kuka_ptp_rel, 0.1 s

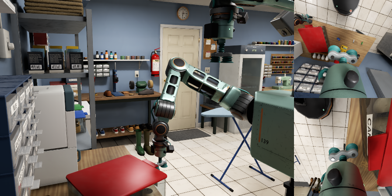R joints 129 38 30 118 49 -13 50, 462 -309 93, -1 0 -100, 95 32 -1, 40. L joints 159 1 30 65 -57 -103 85, 457 52 566, 0 0 -100, 0 100 0, 40. Torso joints 755. Camera 863 556 583, -36 -92 -18, -93 36 0

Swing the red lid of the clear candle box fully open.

R: PTP_REL {A1 -0.64, A2 -0.93, A3 0.30, A4 -1.68, A5 -0.23, A6 -0.88, A7 -0.28}
L: PTP_REL {A1 -0.11, A2 -0.03, A3 0.03, A4 -0.12, A5 0.06, A6 -0.05, A7 -0.05}
